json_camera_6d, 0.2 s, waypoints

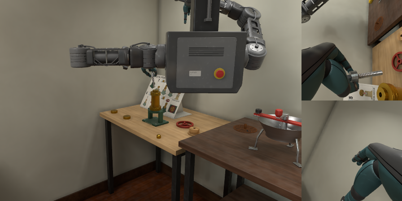R 229 -536 1557, 0 70 72, 20 -70 68, 96, tips 15 -12 123, 21 106 124, 4 106 125, -13 107 122. L 11 -161 1537, 37 62 69, -92 14 37, 10, tips 15 -31 123, 15 -66 125, 7 -45 63, -10 -43 56. Base. Camera 564, 0 -97 -25
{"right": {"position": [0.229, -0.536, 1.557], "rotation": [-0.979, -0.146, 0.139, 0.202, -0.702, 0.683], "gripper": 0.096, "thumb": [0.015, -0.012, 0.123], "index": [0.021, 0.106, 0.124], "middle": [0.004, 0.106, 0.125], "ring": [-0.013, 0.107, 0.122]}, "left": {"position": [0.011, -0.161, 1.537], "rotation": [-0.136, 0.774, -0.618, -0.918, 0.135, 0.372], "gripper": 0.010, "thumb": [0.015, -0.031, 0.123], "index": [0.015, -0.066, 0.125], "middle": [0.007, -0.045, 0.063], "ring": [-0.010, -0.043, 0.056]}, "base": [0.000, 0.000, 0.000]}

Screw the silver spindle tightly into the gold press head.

{"right": {"position": [0.229, -0.536, 1.558], "rotation": [-0.979, -0.146, 0.139, 0.202, -0.702, 0.683], "gripper": 0.096, "thumb": [0.015, -0.012, 0.123], "index": [0.021, 0.106, 0.124], "middle": [0.004, 0.106, 0.125], "ring": [-0.013, 0.107, 0.122]}, "left": {"position": [0.021, -0.173, 1.561], "rotation": [-0.215, 0.841, -0.496, -0.905, 0.019, 0.425], "gripper": 0.000, "thumb": [0.019, -0.068, 0.104], "index": [0.023, -0.028, 0.106], "middle": [0.007, -0.045, 0.063], "ring": [-0.010, -0.043, 0.056]}, "base": [0.000, 0.000, 0.000]}
